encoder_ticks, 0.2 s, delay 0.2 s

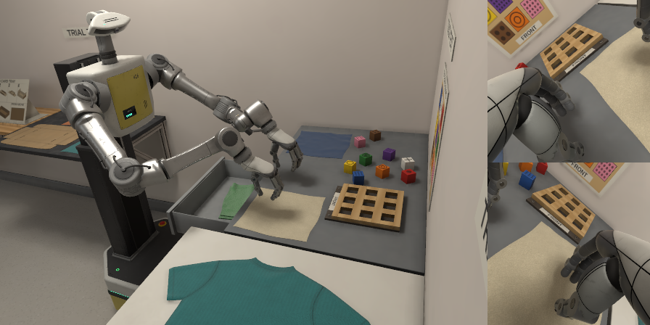R joints 50 33 -43 87 32 -73 44, 777 -163 855, 2 0 -100, 99 10 2, 32, tips 15 26 134, 25 75 135, 6 75 135, -11 75 131. L joints 55 16 -45 78 22 -78 49, 777 27 854, 2 -1 -100, -99 10 -2, 49, tips 13 -18 134, 25 -83 135, 7 -83 135, -11 -84 131. Torso joints 677. Base. Camera 1198 -1111 1528, -41 78 -47, 91 41 -11
2613,2423,1556,3042,2408,1220,2552,32,15,26,134,25,75,135,6,75,135,-11,75,131,2674,2225,1539,2931,2298,1164,2605,49,13,-18,134,25,-83,135,7,-83,135,-11,-84,131,677,0,0,2048

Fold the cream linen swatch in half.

2615,2422,1554,3042,2410,1220,2548,33,15,26,134,25,75,135,6,75,135,-11,75,131,2673,2227,1540,2933,2298,1164,2605,49,13,-18,134,25,-83,135,6,-83,135,-11,-84,131,677,10,-79,2050
